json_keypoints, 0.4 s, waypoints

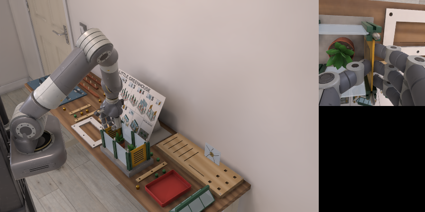R 409 251 955, -6 16 -99, -33 93 17, 0, tips 0 -12 175, 30 8 178, 0 9 177, -30 10 177. Camera 189 -1141 2026, 27 78 -57, 94 -34 -2
{"arm": {"points": [416.5, 232.1, 1073.0, 412.5, 241.6, 953.0, 406.0, 260.2, 956.3], "thumb": [0.0, -12.0, 174.7], "index": [30.3, 8.3, 177.9], "middle": [0.0, 9.2, 177.3], "ring": [-30.3, 9.8, 176.9]}}

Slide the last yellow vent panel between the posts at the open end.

{"arm": {"points": [416.8, 232.2, 1083.3, 414.1, 238.1, 962.7, 405.0, 263.7, 967.3], "thumb": [0.0, -17.5, 175.0], "index": [30.3, 13.9, 178.4], "middle": [0.0, 14.6, 177.7], "ring": [-30.3, 15.3, 177.4]}}
